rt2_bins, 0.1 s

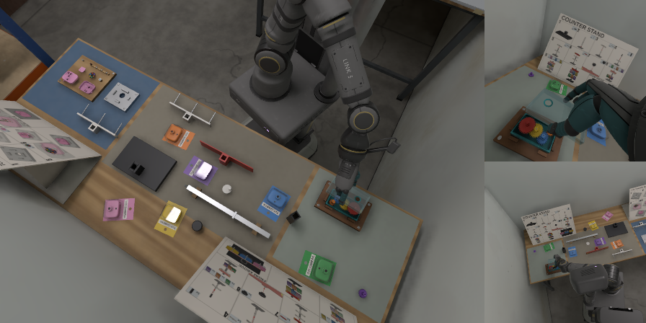R 197 436 939, -8 39 -92, 97 23 1, 32, tips 13 9 105, 13 70 105, 5 37 53. Base. Camera 493 375 1640, -20 -26 -95, -75 66 -2

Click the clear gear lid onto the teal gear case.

0 127 130 112 128 128 130 200 128 128 128 128 128 128 128 128 128 128 128 128
